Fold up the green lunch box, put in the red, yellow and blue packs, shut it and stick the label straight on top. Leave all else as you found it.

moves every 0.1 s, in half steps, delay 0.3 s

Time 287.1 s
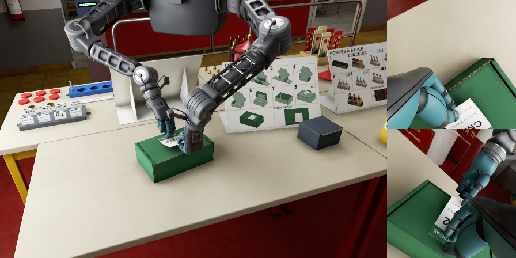C531 R470644485501600500553500415009t515535624i523559625m506558625r490540566e383569553 L484643463456553573473415546000t516460624i517449626m506455562r490457556e563561495

Lt500505500i500501500
Lt501505501i500500499
Lt501506501
Lt500506501
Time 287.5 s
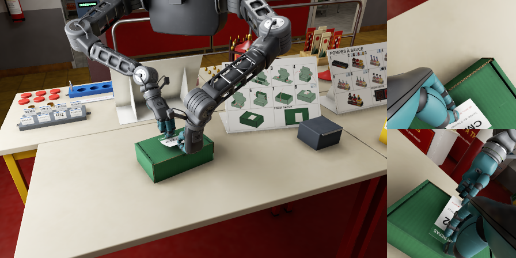C531 R470644485501600500553500415009t515535624i523559625m506558625r490540566e383569553 L484643463456553573473415546000t516461624i517449626m506455562r490457556e563561495

Lt499505500
Lt498505500
Lt498505500
Lt499506500
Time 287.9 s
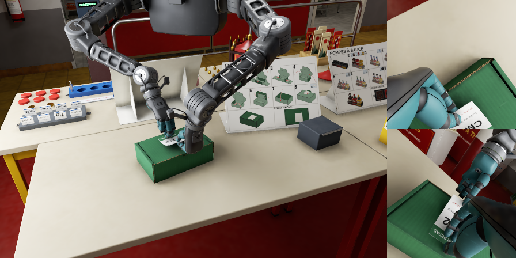C531 R470644485500600500553500415009t515535624i523559625m506558625r490540566e383569553 L484643463456553573473415546000t516468625i517453624m506455562r490457556e563561495

Lt499506500
Lt499506500
Rt501502500 Lt499507500
Rt501502501 Lt499506500
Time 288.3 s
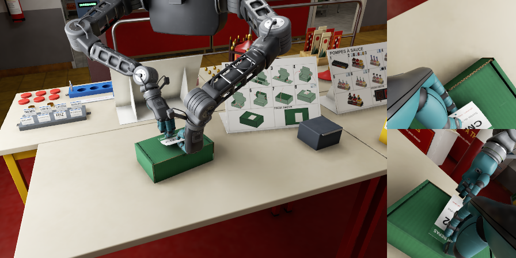C531 R470644485500600500553500415009t515535624i523559625m506558625r490540566e383569553 L484643463456553573473415546005t514474625i517453624m506455562r490457556e563561495

hold
L502500499
L504500495
L506500491
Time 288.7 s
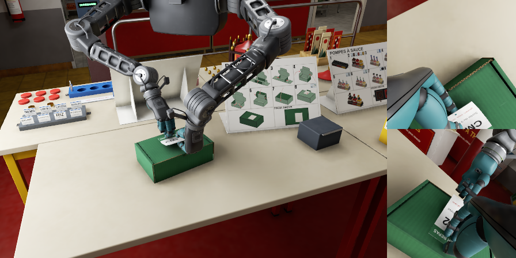C531 R470644485501600500553500415009t515535625i523559625m506558625r490540566e383569553 L484643463456553573473415546012t513482625i517453624m506455562r490457556e563561495

Rt501501499 L507500490
L507500490
L507502492
L507502492
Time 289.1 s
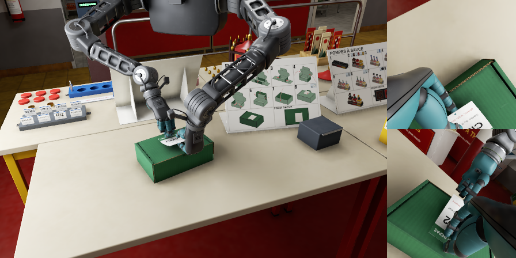C531 R470644485500600500553500415008t515536625i523559625m506558625r490540566e383569553 L484643462456553573473415546013t513483625i517453624m506455562r490457556e563561495

L507500492
L509500488
L511498484
L513496480
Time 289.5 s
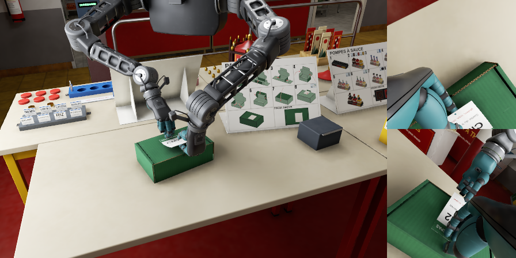C531 R470644485500600500553500415008t515535624i523559625m506558625r490540566e383569553 L485643460456553573473415546013t513483625i517453624m506455562r490457556e562561495

L514494479
L511496484
L507498492
hold
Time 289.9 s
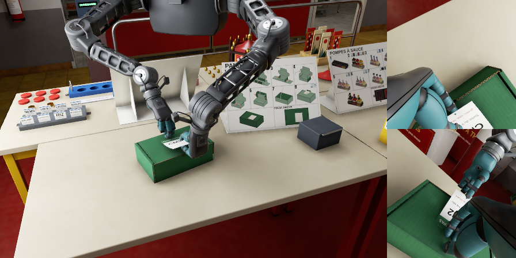C531 R470644485500600500553500415008t515535624i523559625m506558625r490540566e383569553 L488642457456553573473415546013t513483625i517453624m506455562r490457556e562561495

hold
hold
hold
hold
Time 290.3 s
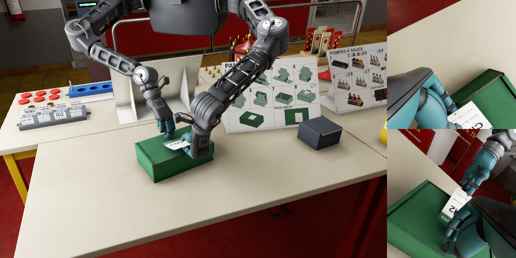C531 R470644485500600500553500415008t515535624i523559625m506558625r490540566e383569553 L489642455456553573473415546013t513483625i517453624m506455562r490457556e561561494

R496480501 Lt502489500i500501500m500501512r500503510
R488452497t500501499
R468436484 Lt502490500
R446446476t499499500e467456510 Lt501492500i500499500
R435454471e467458513 Lt500493500
R438458472e471462512 Lt500493500i499496502
R460474480 Lt500493500i499495502
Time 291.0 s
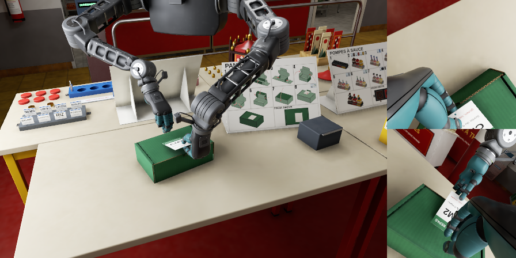C531 R467637484500600500553500415007t516537624i523559625m506558625r490540566e380565553 L489642455456553573473415546002t515473625i517454624m506457574r490460565e561561494

Lt500493500
R500500500 Lt500493499
L500498500t500496499i500502499
L495482506t500495498i501507498m500500499r500500499
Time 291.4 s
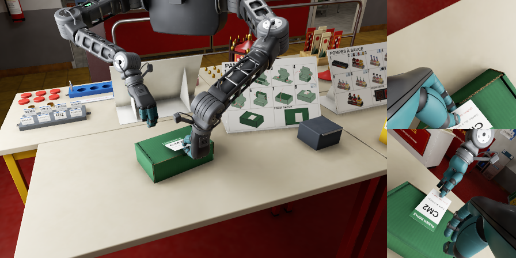C531 R455629479500600500553500415008t515535624i523559625m506558625r490540566e374558556 L489642455456553573473415546000t515465625i517450625m506456574r490460566e561561494

L491464512t501492497i502512496m500500497r500500497e513476497
L489456518i502511496
L489458521m500500497r500500497
L483464528502500499500i501508497m500500497r500500497
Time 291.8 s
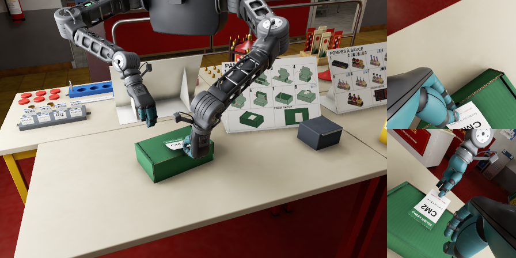C531 R455629479501600500553500415008t515535624i523559625m506558625r490540566e374558556 L488641456456553573473415546000t515461625i517448626m506456574r490460566e562560494

L481468532t501490497i501506498m500500497
L479478536m500500497r500500497
L478486537i501505498m500500497r500499497
L484494525
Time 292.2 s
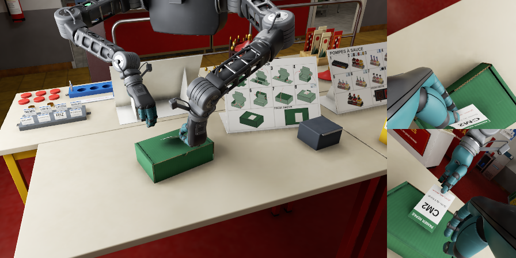C531 R455629479501600500553500415008t515535624i523559625m506558625r490540566e374557556 L486632460456553573473415546000t515462625i517452624m506456570r490460562e565556494

L493498510t501490497i501507498m500500497r500499498
hold
R500500500 Li501506498m500500497r500499498
hold
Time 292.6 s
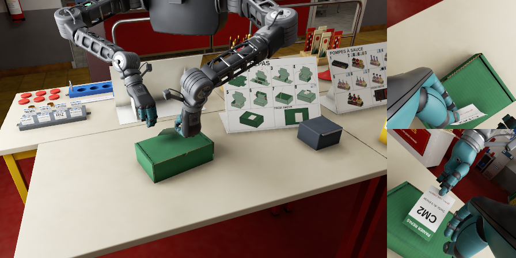C531 R455629479501600500553500415008t515535624i523559625m506558625r490540566e374557556 L482629467457553573473415545000t515462625i517452625m506456567r490459558e567554494

L498502501505496494500
L496506505511488482500t502491497i501508497m500499499r500499499
R518504504 L497514502513486478500
R553512510 L501526494
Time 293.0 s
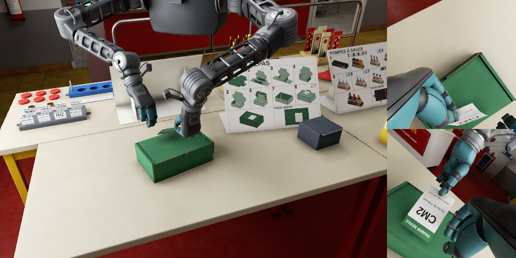C531 R455629479501600500553500415008t515535624i523559625m506558625r490540566e374557556 L482629467457553573473415545000t515461624i517450625m506456564r490458556e567554494

R578526516 L507532490504498495500
R579542515 L510530490
R553552510 L506524491
R528548504e527524489 L504522492
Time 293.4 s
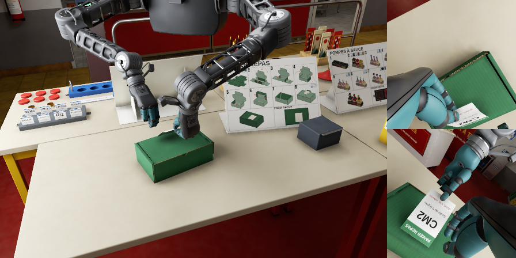C531 R459630479500600500553500415008t515535624i523559625m506558625r490540566e377559554 L481631467457553573460416537000t515461624i517450625m506455563r490457555e562555493

R511540502 L504526489e489506498
R503532500 L507536490
R501530502 L507532490
R500528500 L504520495
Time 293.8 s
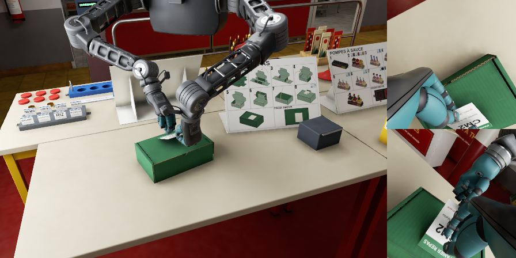C531 R471639482500600500553500415008t515535624i523559625m506558625r490540566e385566550 L483637465458553574460416537000t515461624i517450625m506455563r490457555e560558493

R500522500
hold
Rt500501500
hold
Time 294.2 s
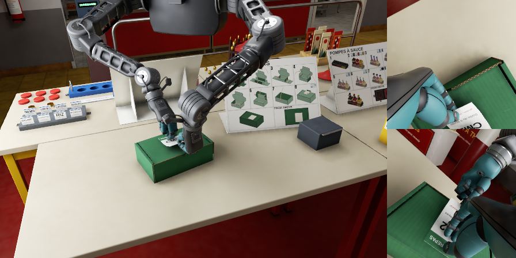C531 R472644482501600500553500415009t515535624i523559625m506558625r490540566e386568550 L484643463458552574460416537000t515461624i517450625m506455563r490457555e557560493

hold
Rt500501500
hold
Rt500502500
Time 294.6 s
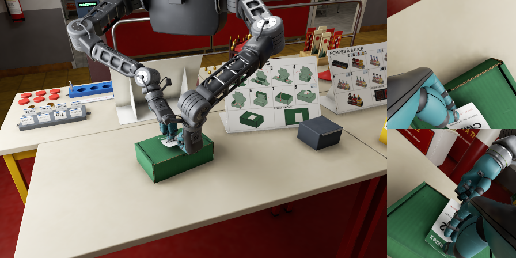C531 R472644481501600500553500415009t515535624i523559625m506558625r490540566e386568550 L484643463458553574460416537000t515461624i517450625m506455563r490457555e557560493

hold
L503500500
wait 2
R498518504489500496500
R499520506482500489500
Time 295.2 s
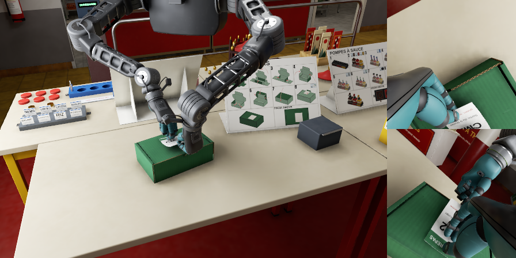C531 R472644481501600500553500415009t515535624i523559625m506558625r490540566e386568550 L484643463458553574460416537000t515461624i517450625m506455563r490457555e557560493

R498520507484500489500
Rt500503500
Rt500503500
hold
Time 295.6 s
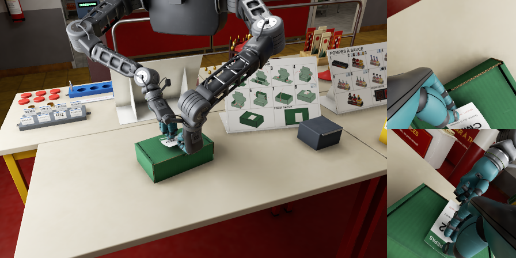C531 R472644481504600494553493415010t515534625i523559625m506558625r490540566e384570553 L484643463458553574460416537000t515461624i517450625m506455563r490457555e557560493

Rt500504500
hold
hold
Rt501504499 Lt501502500i501500500
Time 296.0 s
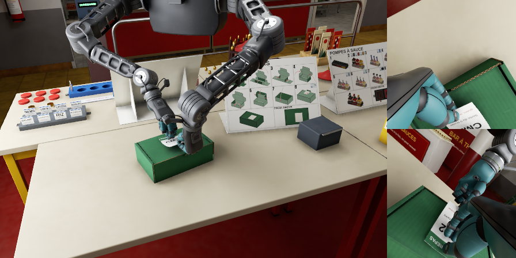C531 R472644482506599492553490416010t515534625i523559625m506558625r490540566e383572554 L484643463458553574460416537000t515461624i517450625m506455563r490457555e557560493

Lt500508502i501500500
Lt501508502i500501500
Rt501504499 Lt501508501i499500500
Lt499506501
Lt499505500
Rt501505498 Lt498506500
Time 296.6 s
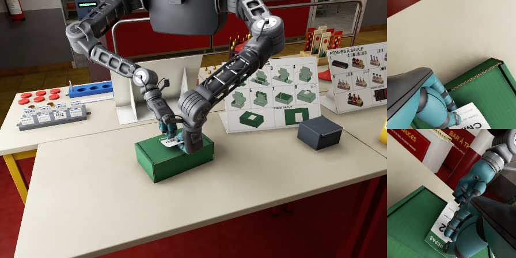C531 R472644482506599492553490416009t515535625i523559625m506558625r490540566e383572554 L484643463458553574460416537000t516467626i517450625m506455563r490457555e557560493

hold
Lt498506500
Rt501503500 Lt498506500
Rt501500501 Lt499507500
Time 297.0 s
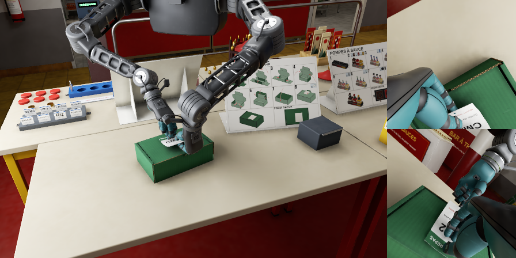C531 R472644482506599492553490416008t515535624i523559625m506558625r490540566e383572554 L484643463458553574460416537006t515474626i517450625m506455563r490457555e557560493

Lt499506500
Rt500498501 Lt499506500
Rt500496502 Lt499506500
Lt499505499
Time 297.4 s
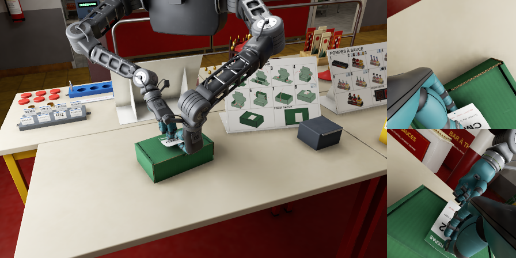C531 R472644481506599491553490416004t516540623i523559625m506558625r490540566e383572554 L484643463458553574460416537013t513481626i517450625m506455563r490457555e557560493

Rt500494502 Lt499504499
Rt500494502 Lt499504499
Rt500493502 Lt499505499
Rt500492502 Lt499505499
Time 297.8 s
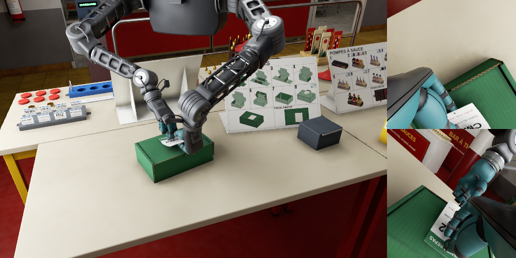C531 R472644481506599491553489416004t516540623i523559625m506558625r490540566e383572554 L484643463458553574460416537020t512488626i517450625m506455563r490457555e557560493

hold
Rt499491502 Lt500502500
hold
Rt499490502
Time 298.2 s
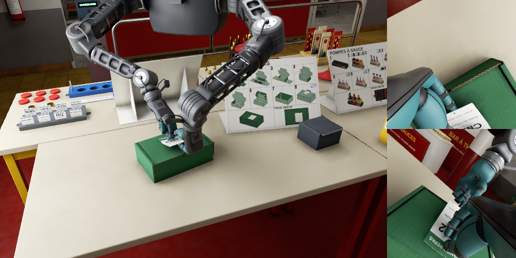C531 R472644481506599491553489416005t516539623i523559625m506558625r490540566e383572554 L484643463458553574460416537025t511493625i517450625m506455563r490457555e557560493

Rt499490503
Rt499489503 L504502499
L506502495
Rt499488503 L507502492t500499500
L508500491
Rt499487503 L509500488
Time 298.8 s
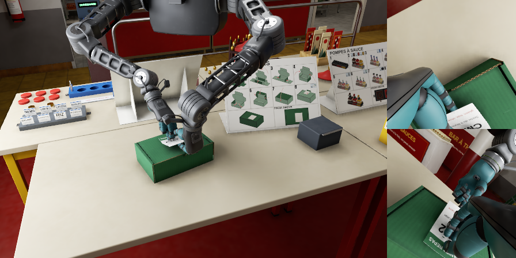C531 R472644481506599491553489416006t515538624i523559625m506558625r490540566e383572554 L484643463458553574460416537027t510494625i517450625m506455563r490457555e557560493

Rt499486503 L510498487
hold
Rt499487502 L500502503
hold
